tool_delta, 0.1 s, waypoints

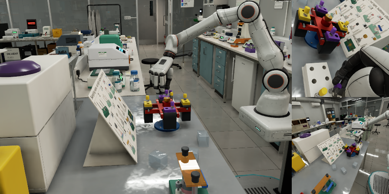R 90 432 1389, 0 100 -1, -63 0 -78, 5, tips 22 54 176, 34 80 178, 9 80 178, -14 57 87, -30 57 78. Base. Camera 1374, -1 31 95, 100 2 0

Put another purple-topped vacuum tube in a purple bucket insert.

R500500499501500501495t501510497i499495498m500496498r500501495l500501496 B499500500
